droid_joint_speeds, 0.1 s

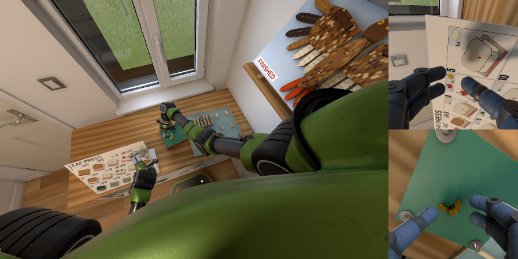R joints -22 25 56 36 -98 72, 512 18 893, -5 -5 -100, 66 -75 1, 38, tips 0 -28 145, 12 28 146, -12 28 147. L joints -30 -39 133 -26 -79 47, 366 229 1050, 87 33 -37, -39 0 -92, 18, tips 0 18 146, 12 -17 146, -12 -17 147. Torso joints 787. Base. Head -20 64. Camera 90 -19 1771, 40 -15 -90, -34 -94 0

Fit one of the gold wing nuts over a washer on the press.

[0.02, 0.10, -0.27, 0.04, 0.23, 0.20, 0.73, 0.000, 0.000, 0.000, 0.000, -0.021, 0.000, 0.000, 0.000, 0.000, 0.01, 0.00, 0.00, 0.00, 0.00, -0.01, 0.86, 0.000, 0.000, 0.000, 0.000, 0.000, 0.000, 0.000, 0.000, 0.000, 0.000, 0.000, 0.000, 0.00, 0.00, 0.00]
